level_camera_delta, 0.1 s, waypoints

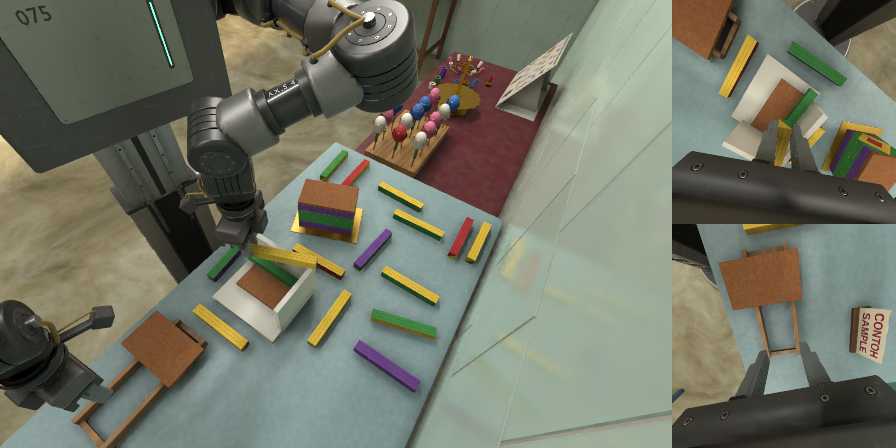R -358 584 112, 0 100 0, 87 0 -49, 42. L -149 567 374, 0 100 -1, 20 1 98, 18. Base. Camera 741, 4 79 61, 100 -5 0

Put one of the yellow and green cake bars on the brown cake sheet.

R499500500 L465502513500515500498 B500500500
